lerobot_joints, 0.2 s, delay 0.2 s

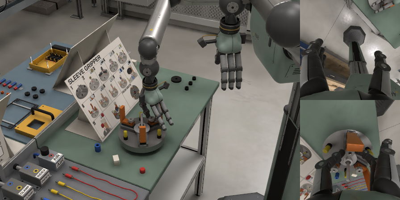R joints 89 22 -111 92 -67 1 33, 514 -96 102, -4 3 -100, -60 80 4, 25, tips 0 -22 144, 23 86 142, 0 21 146, -23 91 138. L joints 134 38 -87 140 -80 45 -73, 311 130 439, 0 0 -100, 0 -100 0, 126, tips 0 76 145, 23 -74 147, 0 -74 147, -23 -74 147. Torso joints 873. Base. Camera 697 1176 1119, -11 -80 -59, -99 14 -1
{"right_j1.pos": 88.9, "right_j2.pos": 22.1, "right_j3.pos": -111.5, "right_j4.pos": 91.9, "right_j5.pos": -67.2, "right_j6.pos": 0.6, "right_j7.pos": 32.6, "right_grip.pos": 20, "right_thumb_x.pos": 0.0, "right_thumb_y.pos": -21.9, "right_thumb_z.pos": 144.4, "right_index_x.pos": 23.0, "right_index_y.pos": 86.4, "right_index_z.pos": 141.6, "right_middle_x.pos": 0.0, "right_middle_y.pos": 20.6, "right_middle_z.pos": 145.7, "right_ring_x.pos": -23.0, "right_ring_y.pos": 91.4, "right_ring_z.pos": 138.4, "left_j1.pos": 133.6, "left_j2.pos": 38.4, "left_j3.pos": -87.1, "left_j4.pos": 140.3, "left_j5.pos": -80.3, "left_j6.pos": 44.5, "left_j7.pos": -73.1, "left_grip.pos": 100, "left_thumb_x.pos": 0.0, "left_thumb_y.pos": 75.7, "left_thumb_z.pos": 144.9, "left_index_x.pos": 23.0, "left_index_y.pos": -74.1, "left_index_z.pos": 146.5, "left_middle_x.pos": 0.0, "left_middle_y.pos": -74.1, "left_middle_z.pos": 146.5, "left_ring_x.pos": -23.0, "left_ring_y.pos": -74.1, "left_ring_z.pos": 146.5, "t1.pos": 872.9, "forward.pos": 0.0, "left.pos": 0.0, "turn_left.pos": 0.0}

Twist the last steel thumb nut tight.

{"right_j1.pos": 92.8, "right_j2.pos": 19.5, "right_j3.pos": -117.7, "right_j4.pos": 91.7, "right_j5.pos": -63.4, "right_j6.pos": 4.1, "right_j7.pos": -2.2, "right_grip.pos": 17, "right_thumb_x.pos": 0.0, "right_thumb_y.pos": -20.6, "right_thumb_z.pos": 145.4, "right_index_x.pos": 23.0, "right_index_y.pos": 102.4, "right_index_z.pos": 128.6, "right_middle_x.pos": 0.0, "right_middle_y.pos": 18.9, "right_middle_z.pos": 146.4, "right_ring_x.pos": -23.0, "right_ring_y.pos": 102.6, "right_ring_z.pos": 129.3, "left_j1.pos": 133.5, "left_j2.pos": 38.4, "left_j3.pos": -87.1, "left_j4.pos": 140.3, "left_j5.pos": -80.3, "left_j6.pos": 44.4, "left_j7.pos": -73.1, "left_grip.pos": 100, "left_thumb_x.pos": 0.0, "left_thumb_y.pos": 75.8, "left_thumb_z.pos": 144.9, "left_index_x.pos": 23.0, "left_index_y.pos": -74.1, "left_index_z.pos": 146.5, "left_middle_x.pos": 0.0, "left_middle_y.pos": -74.1, "left_middle_z.pos": 146.5, "left_ring_x.pos": -23.0, "left_ring_y.pos": -74.1, "left_ring_z.pos": 146.5, "t1.pos": 873.5, "forward.pos": 0.0, "left.pos": 0.0, "turn_left.pos": 0.0}
